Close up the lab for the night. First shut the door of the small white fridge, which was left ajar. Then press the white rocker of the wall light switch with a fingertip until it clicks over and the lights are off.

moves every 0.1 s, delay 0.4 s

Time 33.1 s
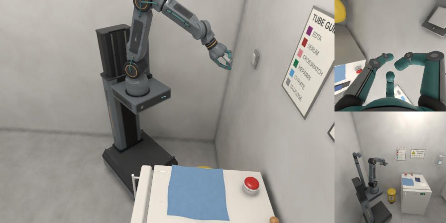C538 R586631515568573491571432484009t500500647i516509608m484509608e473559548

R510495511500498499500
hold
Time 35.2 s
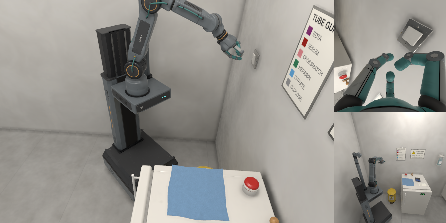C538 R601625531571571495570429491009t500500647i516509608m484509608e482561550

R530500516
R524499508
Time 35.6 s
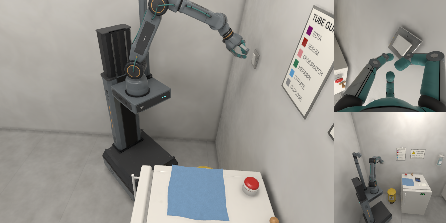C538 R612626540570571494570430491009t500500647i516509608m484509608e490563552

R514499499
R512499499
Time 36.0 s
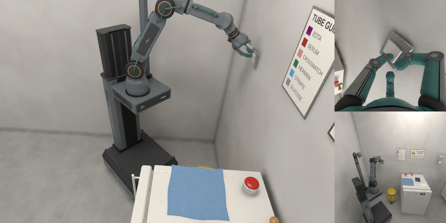C538 R620627543570571494570429491009t500500647i516509608m484509608e498567553

R506500498t500501499
hold
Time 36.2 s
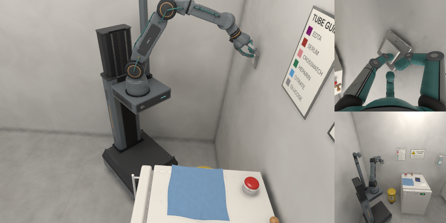C538 R622627543570571495570430491009t500500647i516509608m484509608e500568553

Rt500503498
Rt500504498
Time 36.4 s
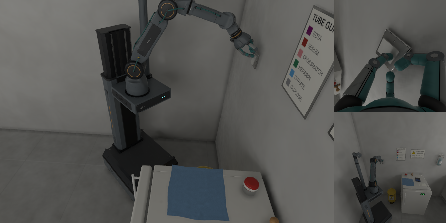C538 R623626543570571495570429491010t500499648i516509608m484509608e501569553

Rt500505497
R502502499
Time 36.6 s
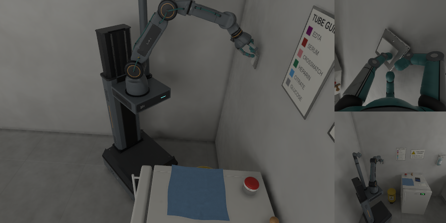C538 R623626543570571495570429491011t500497648i516509608m484509608e502569553

R497501499t500506497
R486499500
R471497501t500506498
R453494502t500502500
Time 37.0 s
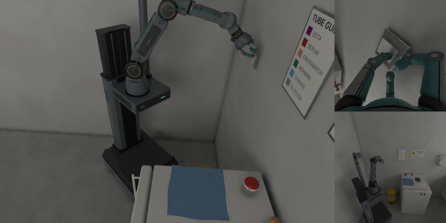C538 R623626543570571495570430491011t500497648i516509608m484509608e502569553

R438491504t500498501
R433491504
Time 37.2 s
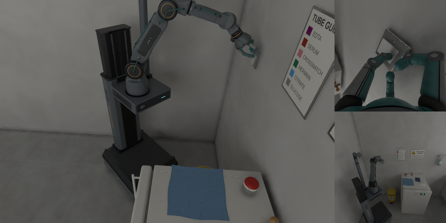C538 R623626543570571495570430491010t500499647i516509608m484509608e502569553

R436492504t500497501
R447494503
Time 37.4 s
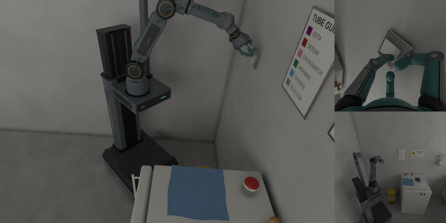C538 R619626543571571495570429491011t500503645i516509608m484509608e499567553

R462496502
R476497501
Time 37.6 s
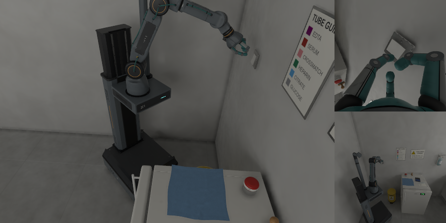C538 R609625544571570495570429491010t500502646i516509608m484509608e491564554

hold
hold
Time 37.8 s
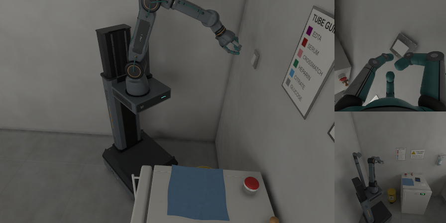C538 R599623545571570495570429491009t500500646i516509608m484509608e481560554

hold
hold
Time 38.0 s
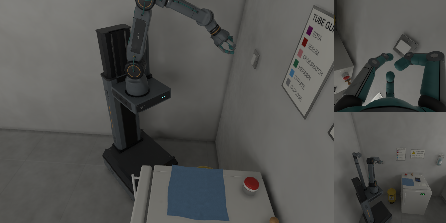C538 R593623545571570495570429491009t500500646i516509608m484509608e474558555

Ri500500501m500500501
Rt500488504i503502511m497502511
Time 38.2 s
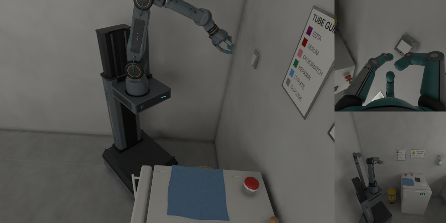C538 R591623545571570495570429491009t500500647i516509608m484509608e471558555

Rt500461509i517510531m483510531
Rt500441506i540523538m460523538
Rt500436498i549528527m451528527
Ri536521510m464521510
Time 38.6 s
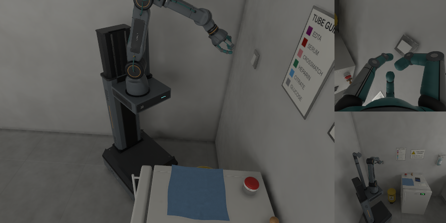C538 R591623545571571495570429491009t500500647i516509608m484509608e471558555

Rt500474492i521512499m479512499
hold
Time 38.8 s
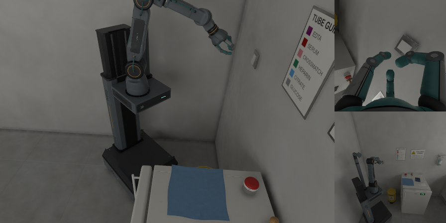C538 R591623545571571495570429491023t500487651i520511621m480512621e471558555

hold
hold
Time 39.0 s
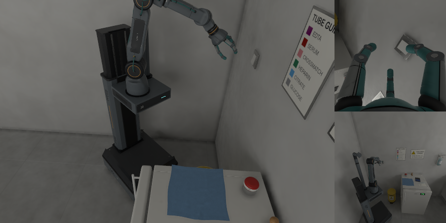C538 R591623545571571495570429491099t500444654i550529648m450529648e471558555

Rt500499500
hold
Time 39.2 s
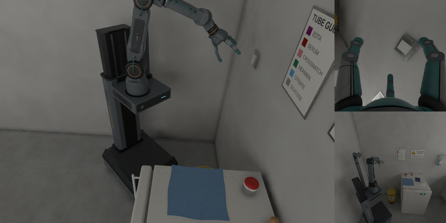C538 R591623545571571495570429491138t500424649i567539648m433539648e471558555

hold
hold
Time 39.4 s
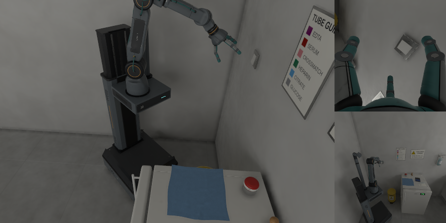C538 R591623545571571495570429491142t500419647i571541647m429541647e471558555

hold
hold
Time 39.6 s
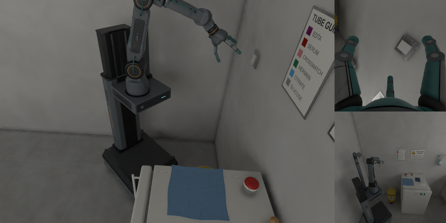C538 R591623545571571495570429491142t500418646i571541647m429541647e471558555

hold
hold
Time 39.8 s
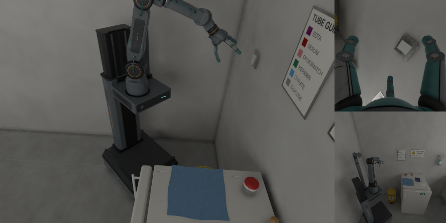C538 R591623545571571495570429491142t500418647i571541647m429541647e471558555

hold
hold
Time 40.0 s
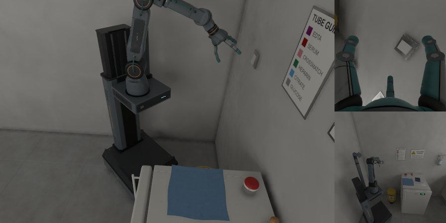C538 R591623545571571495570429491142t500418647i571541647m429541647e471558555

hold
hold
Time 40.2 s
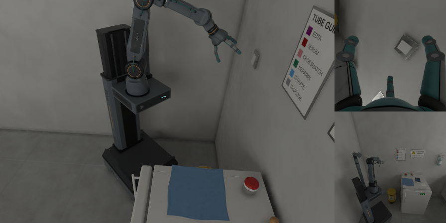C538 R591623545571571495570429491142t500418647i571541647m429541647e471558555

done
